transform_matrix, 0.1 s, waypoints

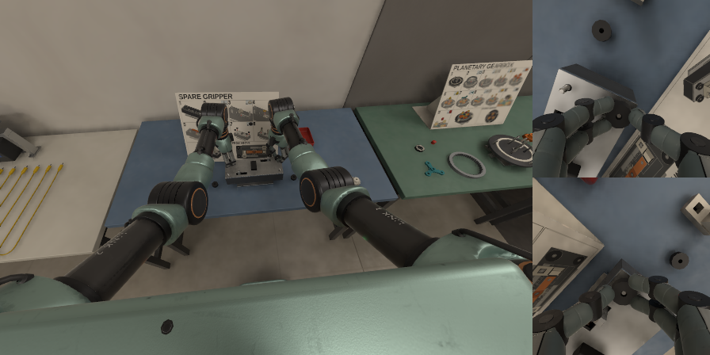R 639 -105 893, 0 0 -100, -73 -68 0, 14, tips 0 -15 144, 12 15 145, -12 16 145. L 638 104 892, 0 0 -100, 92 39 0, 15, tips 0 16 144, 12 -15 145, -12 -17 145. Base. Camera 127 -7 1529, 54 -5 -84, -10 -100 0
right matrix: 0.681 -0.732 -0.003 0.639 -0.732 -0.681 -0.003 -0.105 0.000 0.004 -1.000 0.893; gripper: 0.014; thumb: 0.000 -0.015 0.144; index: 0.012 0.015 0.145; middle: -0.012 0.016 0.145
left matrix: -0.390 0.921 -0.001 0.638 0.921 0.390 -0.004 0.104 -0.003 -0.002 -1.000 0.892; gripper: 0.015; thumb: 0.000 0.016 0.144; index: 0.012 -0.015 0.145; middle: -0.012 -0.017 0.145
base: 0.000 0.000 0.000

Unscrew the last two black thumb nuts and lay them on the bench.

right matrix: 0.994 -0.107 -0.004 0.638 -0.107 -0.994 0.004 -0.105 -0.005 -0.003 -1.000 0.894; gripper: 0.000; thumb: 0.000 0.019 0.122; index: 0.012 -0.012 0.131; middle: -0.012 -0.011 0.131
left matrix: -0.901 0.433 0.001 0.637 0.433 0.901 -0.004 0.105 -0.002 -0.003 -1.000 0.893; gripper: 0.000; thumb: 0.000 -0.013 0.128; index: 0.012 0.009 0.134; middle: -0.012 0.008 0.135
base: -0.001 0.000 0.000
